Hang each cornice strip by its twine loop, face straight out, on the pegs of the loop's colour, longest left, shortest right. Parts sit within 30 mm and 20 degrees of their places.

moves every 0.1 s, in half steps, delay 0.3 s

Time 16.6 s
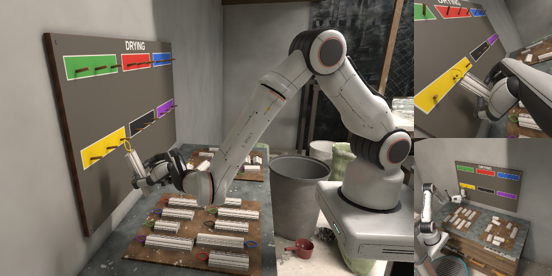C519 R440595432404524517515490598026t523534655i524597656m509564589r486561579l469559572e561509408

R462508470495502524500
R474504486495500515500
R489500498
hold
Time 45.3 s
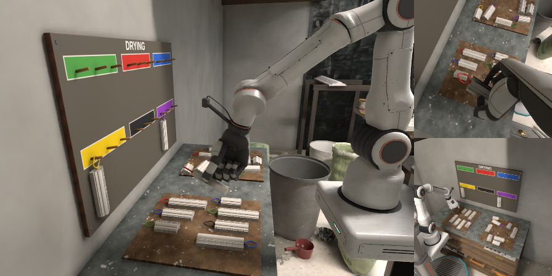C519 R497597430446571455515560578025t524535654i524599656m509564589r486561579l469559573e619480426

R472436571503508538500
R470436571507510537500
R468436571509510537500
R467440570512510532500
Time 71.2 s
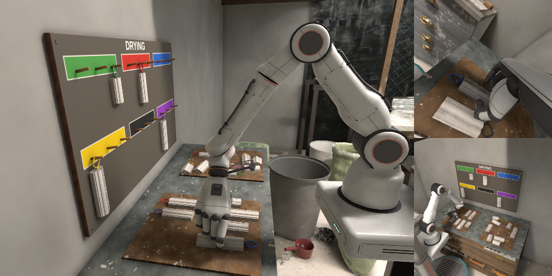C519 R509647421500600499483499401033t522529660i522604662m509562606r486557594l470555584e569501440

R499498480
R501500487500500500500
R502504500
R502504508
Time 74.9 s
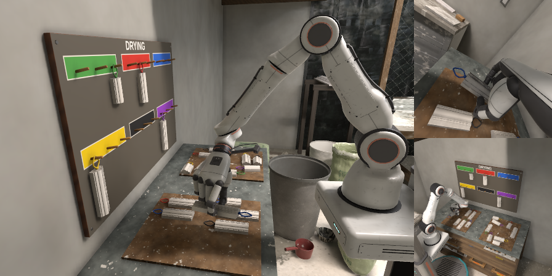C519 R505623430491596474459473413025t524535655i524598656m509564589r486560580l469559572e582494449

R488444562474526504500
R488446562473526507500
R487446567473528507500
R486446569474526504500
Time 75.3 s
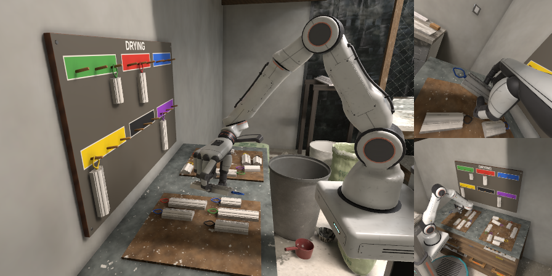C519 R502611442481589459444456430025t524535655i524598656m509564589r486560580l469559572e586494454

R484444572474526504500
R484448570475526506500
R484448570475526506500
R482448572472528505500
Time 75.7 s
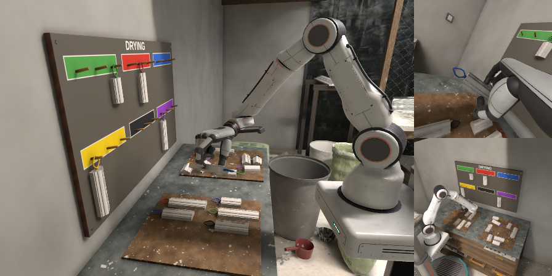C519 R498598456469579447434442452025t524535655i524598656m509564589r486560580l469559572e589495460

R483448574473528507500
R483448574475526506500
R483448574475526506500
R481450575475528506500t500509498r499501499
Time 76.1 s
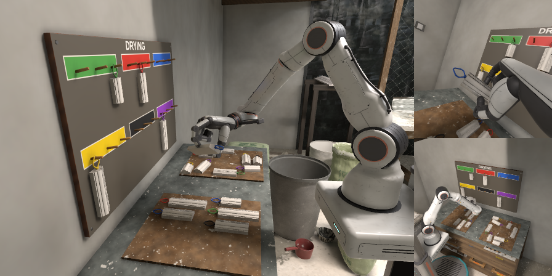C519 R493587471455566441429433479025t524535655i524598656m509564589r486560580l469559572e591496465

R482452572475528506500
R480452573475528506500
R480452573475528506500
R480454571475528506500
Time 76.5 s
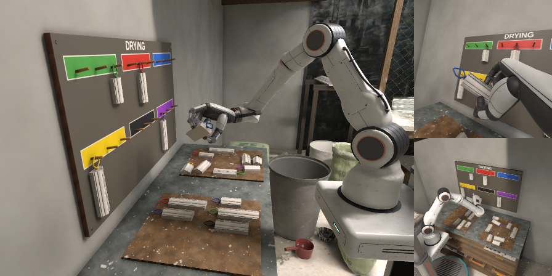C519 R488575487440553440431428506025t524535655i524598656m509564589r486561579l469559572e593497469

R479456569475528506500
R479456567475528506500
R479456567475528506500
R480458564474528504500
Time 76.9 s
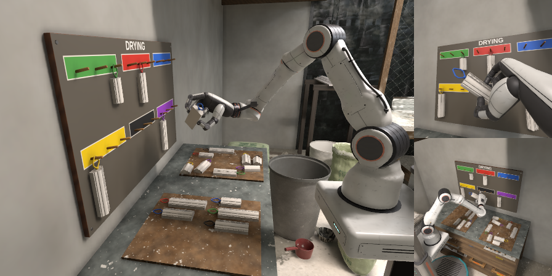C519 R483564504427538444437430534025t523534655i524598656m509564589r485561579l469559572e593498470

R480460562474528504500
R477460559475528506500
R477462557475528506500
R478464553476528504500
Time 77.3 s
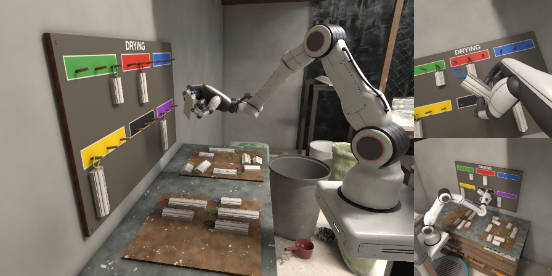C519 R477555519416525453449437558025t523534655i524598656m509564589r485561579l469559572e594497469

R477466551476530504500
R477466549474530504500
R478470544474528504500
R479472542476528504500
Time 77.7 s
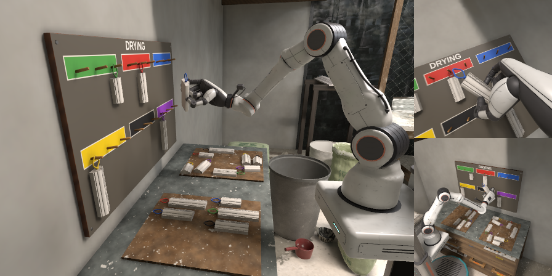C519 R472546533407514467464449578025t523535655i524598656m509564589r485561579l469559572e593496466

R476474539476530504500
R477474534474530504500
R476476530474530504500
R477478526474528504500
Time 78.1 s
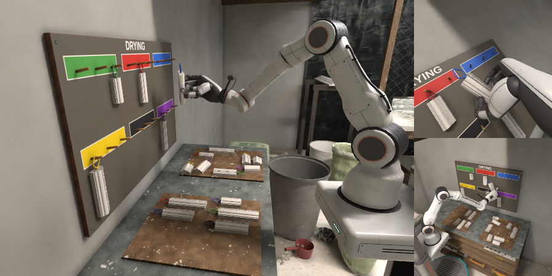C519 R466540545401506484483464592025t523535655i524598656m509564589r485561579l469559572e591495462

R476482522474528504500
R476484520476528504500
R473486515480524503500
R472490511484518502500
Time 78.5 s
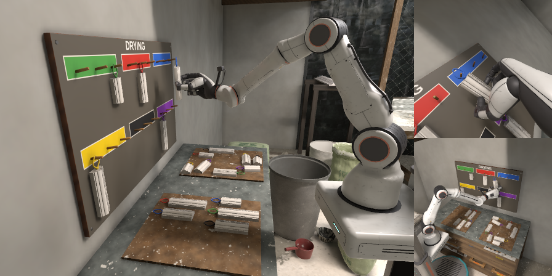C519 R461535553400500504504483599025t523535655i524598656m509564589r485561579l469559572e589494458

R482494504
R494496499
hold
R501496496
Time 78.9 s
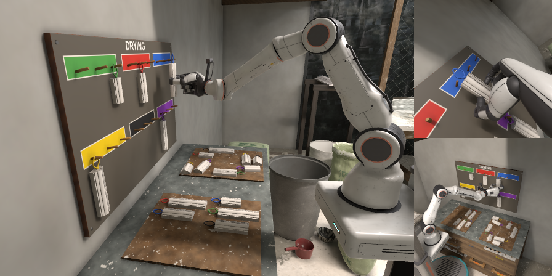C519 R456533558402499518518497598025t523535655i524598656m509564589r485561579l469559572e586495456

hold
hold
R503496495
R502496493
hold
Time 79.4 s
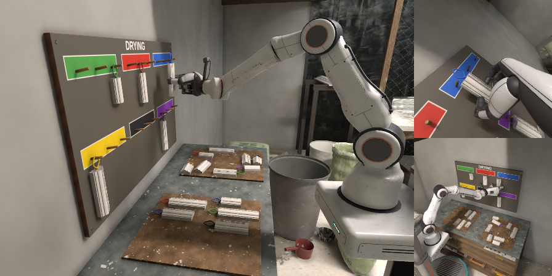C519 R455533558402500519519497598025t523535655i524598656m509564589r485561579l469559572e585495456

hold
hold
R490502500
R474508502
R464510504
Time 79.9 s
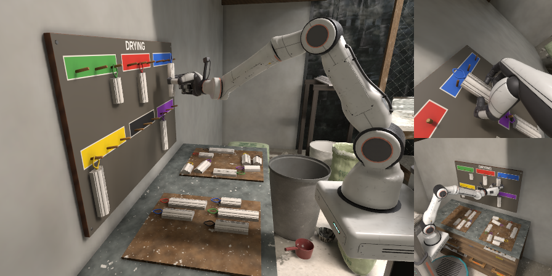C519 R455533557402500519519497598025t523535655i524598656m509564589r485561579l469559572e586495456

R464508504502500500500
R466506504
R468510504
R474516502
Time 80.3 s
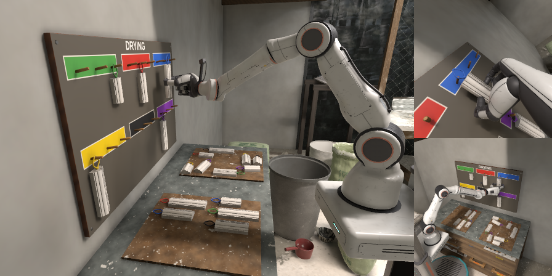C519 R449535558402500519519497598025t523535655i524598656m509564589r485561579l469559572e580499459

R486522501
R496512501
R502502500
hold
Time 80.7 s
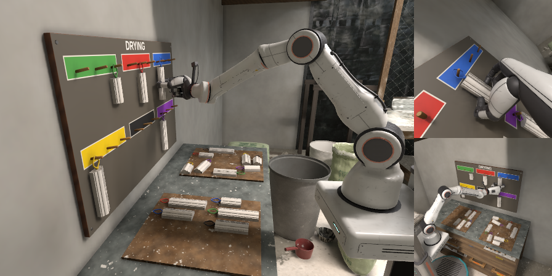C519 R442538559402500518518496598025t523535655i524598656m509564589r485561579l469559572e576503461

hold
Rt502507498i501493498
Rt500502499i500498499
R503498497t500499500i500501500
Rt500499500i500501500
Rt500498500i500502500
Rt499498501i499502501
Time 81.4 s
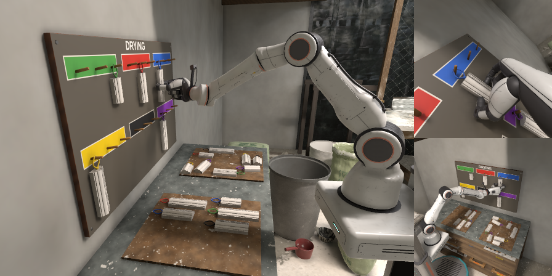C519 R442540559402500519519496598027t523533655i523600656m509564589r485561579l469559572e575503461

Rt499498502i499502502
Rm500499503r500499502l500499502
Rm500499508
R504496499m500497510r500497508l501497507
R506496499t501500500m500499510r500498506l501499504
Rm500500508l501498507
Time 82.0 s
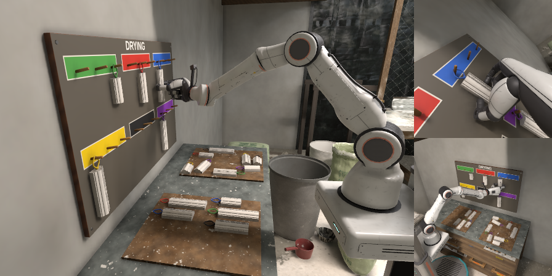C519 R442540559402500519519496598031t522530657i523603659m509563592r486560581l468558574e575503461

R503498497r500500503l501499506
Rm500500503r500500503
Rr500500503
R505498497t499499502i499502503r500500503l501500501
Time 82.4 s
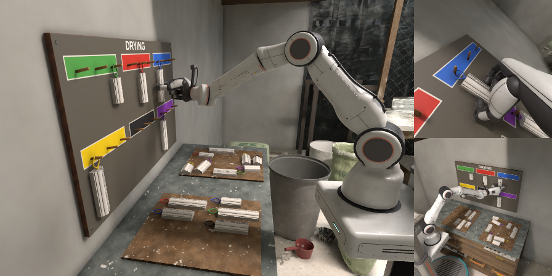C519 R442540560402500519519496598030t523530657i523603659m509562604r486558588l469556582e576503461

R523500494498500499500r500500503
R544502496495502495500t499499502
R557504499487498489500t500499502r500499502
R563510504477494483500
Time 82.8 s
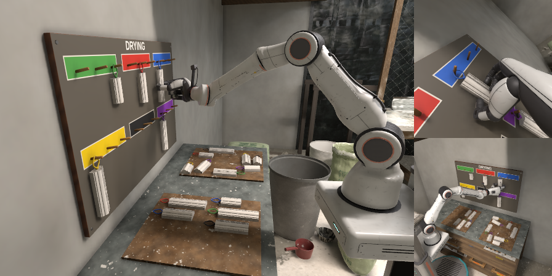C519 R444540559402501519519497598032t522529659i522604661m509561605r486558592l470555584e577502460

R566518509473492480500r500500501
R562524512470492476500
R561530514471496474500
R563534516471498474500
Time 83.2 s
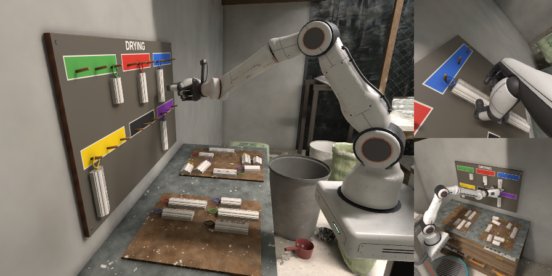C519 R457544560402514515516509598033t522529661i522605662m509561605r486557594l470555584e587494457

R563540516473500474500
R566544519473504474500
R566548519475506473500
R567550521475508473500
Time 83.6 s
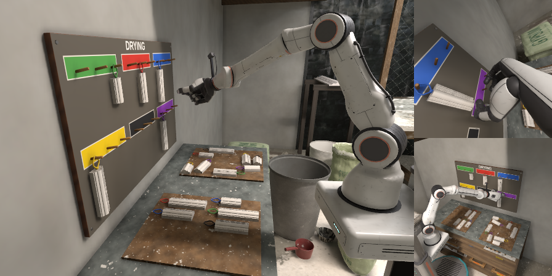C519 R470553563406534508518527595033t522529661i522605662m509561605r486557594l470555584e594491456

R566552519475510473500
R564554518477512473500
R562556518479512474500
R564558518477514473500
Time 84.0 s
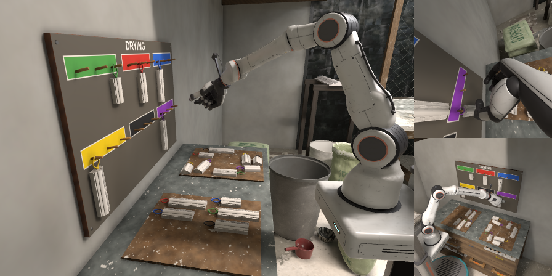C519 R485565568415553506531540586033t522529661i522605662m509561605r486557594l470555584e596491459

R564558518477516473500
R563560516479516474500
R561562514481516474500
R559562513481518474500
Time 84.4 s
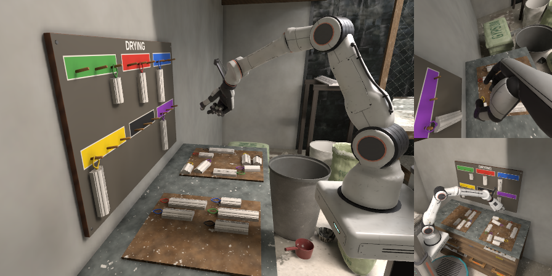C519 R500579572428569504548546575033t522529661i522605662m509561605r486557594l470555584e594494464

R559562513481520474500
R559562513483520473500
R559562513483520473500
R556562511484520475500
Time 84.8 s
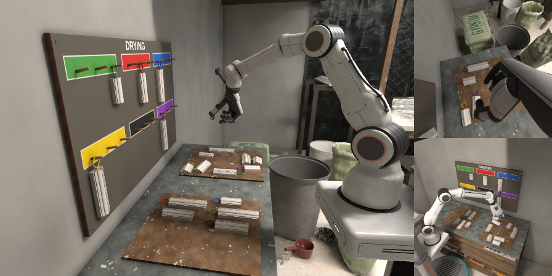C519 R514593575443582502566545560033t522529661i522605662m509561605r486557594l470555584e591499471

R554562510486522475500
R553562508488524474500
R551562508488524474500
R549562509488524474500
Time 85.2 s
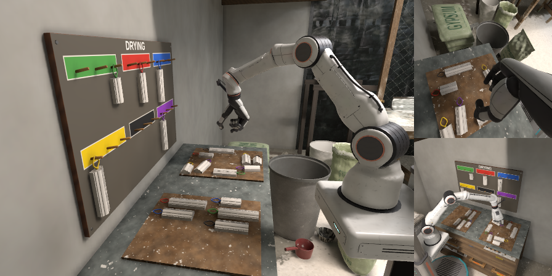C519 R527606578459591499582537544033t522529661i522605662m509561605r486557594l470555584e586508479

R547558507492526475500
R544558504494526477500
R540556503494528477500
R538554503496528476500
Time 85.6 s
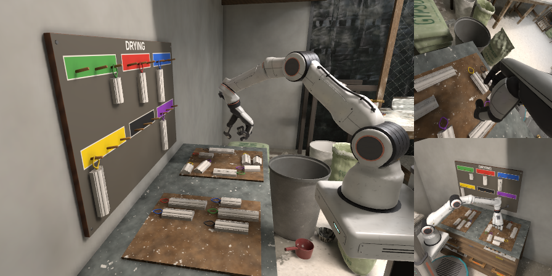C519 R539620580476597498594524524033t522529661i522605662m509561605r486557594l470555584e581521488

R534552504499528480500
R529550501502528481500
R523546501501524485500
R516540498502518489500
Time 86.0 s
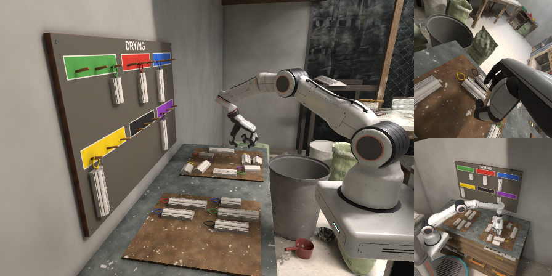C519 R549631582492600498600508502033t522529661i522605662m509561605r486557594l470555584e577537495

R510524500
hold
R501498498500500500500
hold
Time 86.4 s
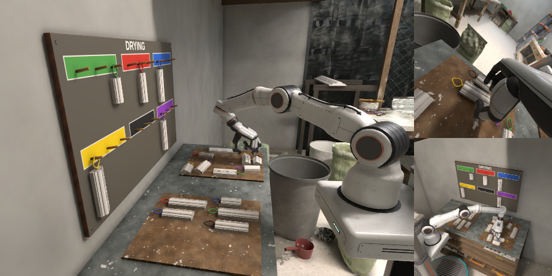C519 R553640582500600500599500489033t522529661i522605662m509561605r486557594l470555584e575550498

hold
hold
hold
R498510507
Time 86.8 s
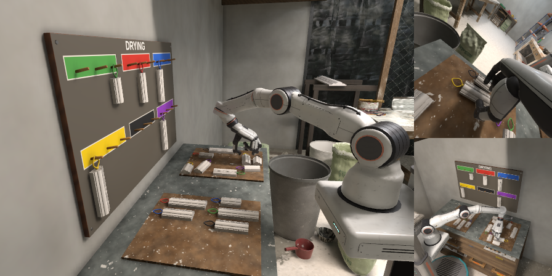C519 R553640582500600500599500489033t522529661i522605662m509561605r486557594l470555584e575550498

R495524514
R496536511
R497534505
R492522500
R486508501
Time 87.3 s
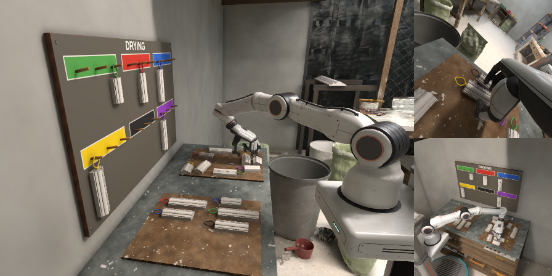C519 R552645584500600499599500489033t522529661i522605662m509561605r486557594l470555584e575559499

R484502502i500499500
R485502499e497592495
R489502496e500572492
R495504495e501528494
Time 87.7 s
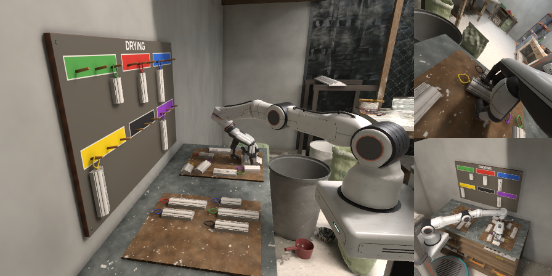C519 R549648585500600500599500489033t522529661i522605661m509561605r486557594l470555584e573569499

R499500496
hold
hold
hold
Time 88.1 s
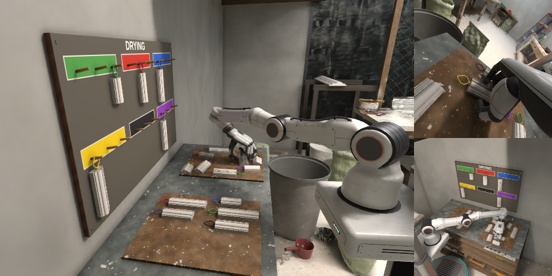C519 R547649585500600500599500489033t522529661i522604661m509561605r486557594l470555584e573578499

hold
R501498498t501506494i501495495e501492498
R501502498t502511494i502489495e501484498
R501504498t502511495i500501500e501486498
R501504498t499496503i500503500e501494498
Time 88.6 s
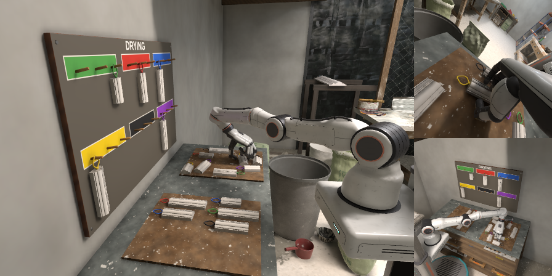C519 R547649584500600500599500489031t523530659i522603660m509561605r486557594l470555584e573577499

Rt499497503i500499499m500500499r500500498l500500499e501506498
R504502499t499497503m500500496r500500496l500501497
Rt500502499i501496498r500500496l501500496
R501498498t501505495i501496498m500500495r500500496l501501496
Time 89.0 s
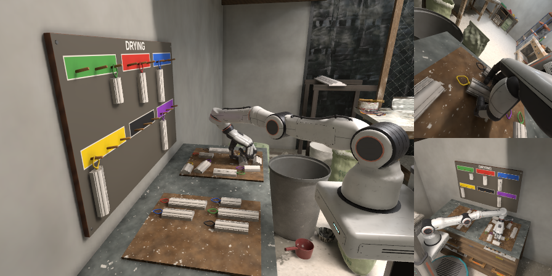C519 R547650584500600500599500489027t523533658i523601658m509561605r486557594l470555584e573576499

Rt501506495i501495498m500500496r500500496l501501497
Rt501506496m500500496r500501496l500501497
R501494498t501508498i501493498m500500496r500501496l500501497
R499476496498498500500i501492498m500500496r500501497l500501497e500468498
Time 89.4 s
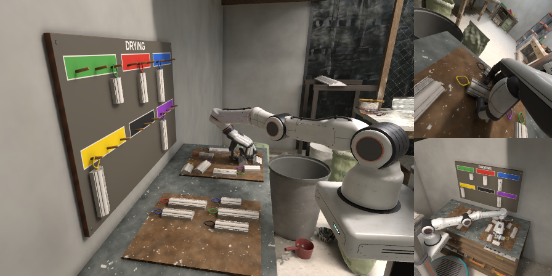C519 R547650584500600500599500489025t523534655i524598656m509562599r486557588l470557579e573577499

R494454491496494501500t500508498i501491497m500501496r500501497l500501497e494434501
R484436483494488501500
R476430475493482504500t501509498i502490497m500501497r499501497l500501498
R465428467492476508500
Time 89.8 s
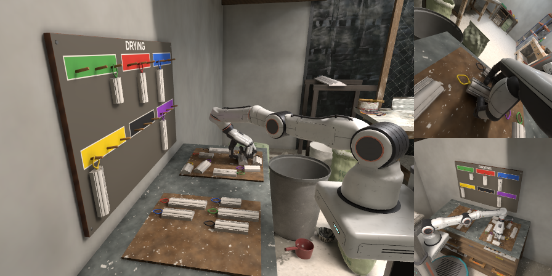C519 R546646584500600498600500491024t524534655i524598656m509562594r486558584l469558575e573570499

R459428458492472510500m500501497r499502498l500501498
R454434453493470514500
R451438448494468518500
R452444446494468520500r500501499
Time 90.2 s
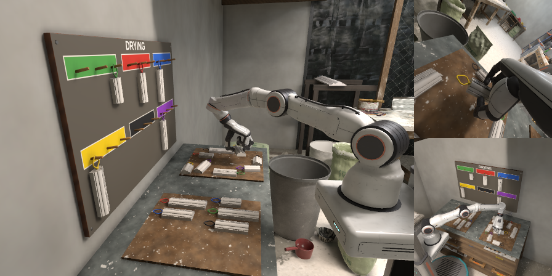C519 R539631577496600492600505508025t524534655i524598657m509563590r485559581l469559573e571545494

R450448444495470524500
R450452444498472525500
R452456444500474527500
R451458440501474529500
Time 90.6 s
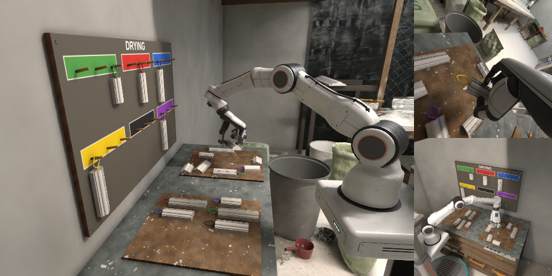C519 R527620565484598486593520531025t524534655i524598657m509564589r486561580l469560572e574523484

R453460439501476531500
R450462438504478534500
R452464435504482534500
R452468435504484534500
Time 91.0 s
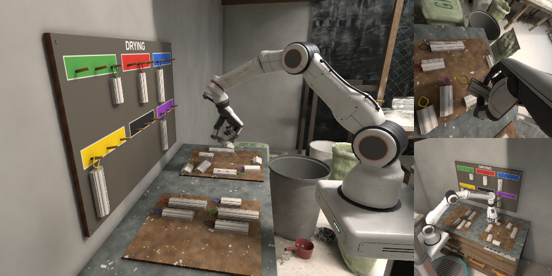C519 R515611552467593481579538549025t524534655i524598657m509564589r486561580l469560572e580507473

R451470434506484535500
R450472430506486535500
R450472428509488537500
R447474426509490539500
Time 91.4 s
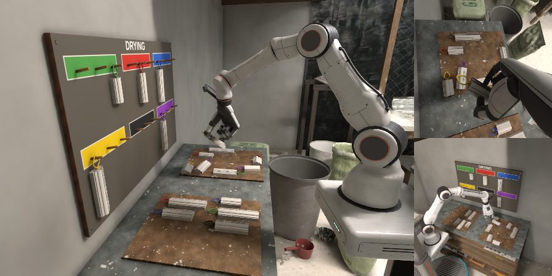C519 R503604538448583479560553560025t524534655i524598657m509564589r486561580l469560572e588495461

R446476422509492537500
R444478419511492536500
R440480414513494538500i501490496
R446484418512496534500
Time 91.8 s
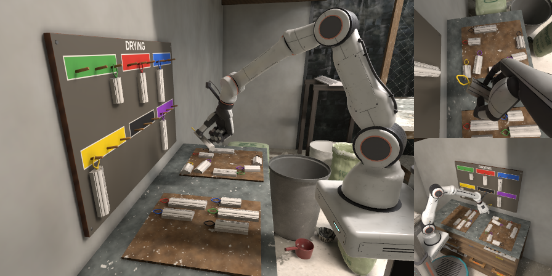C519 R490599522429567479539562568025t524534655i524598657m509564589r486561580l469560572e595488451

R451486423511496530500
R452488427511498528500
R448488422515500527500
R445490415517500527500
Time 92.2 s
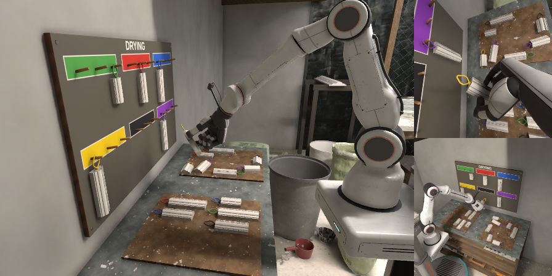C519 R477594504415549481520563575025t524534655i524597656m509564589r486561580l469560572e598485443

R440490405519500526500
R440492403520500524500
R440494405524500521500
R445498406525502521500
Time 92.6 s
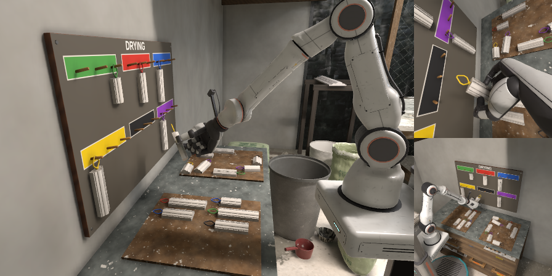C519 R465592487407533487508556583025t524534655i524597656m509564589r486561580l469560572e594485438

R445498406527504520500
R445500406529506520500
R443502407531508519500
R446506410531510519500
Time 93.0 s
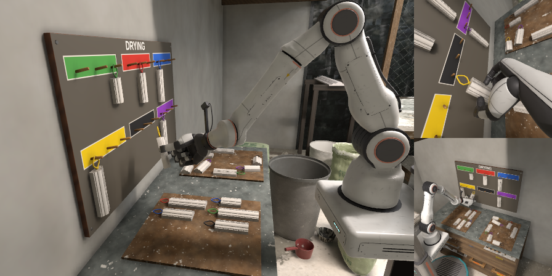C519 R453591467402521494503540592025t524534655i524597656m509564589r486561580l469560572e582490431

R447506416529510518500
R447508426527510518500
R453506448520510516500
R462506470513506511500t500509498i502489495
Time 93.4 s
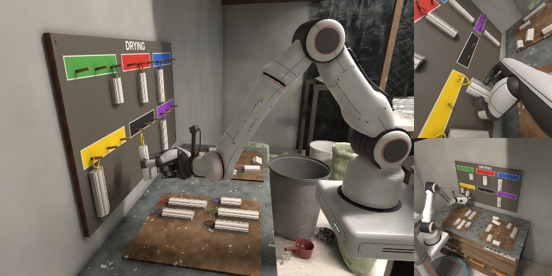C519 R441591448401509504506519598025t524534655i524597656m509564589r486561580l469560572e565502419

R479500489506502507500
hold
hold
hold
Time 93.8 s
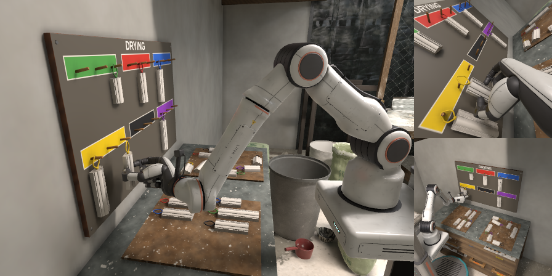C519 R432592440401500510510508599025t523534655i524597656m509564589r486561580l469560572e555514412

hold
hold
R501498504
R501498506
R501498506
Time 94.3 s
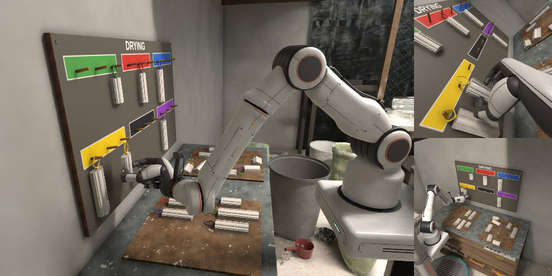C519 R432592440400500510510509599025t523534655i524597656m509564589r486561580l469560572e555514413

hold
hold
R500496502
R489496505
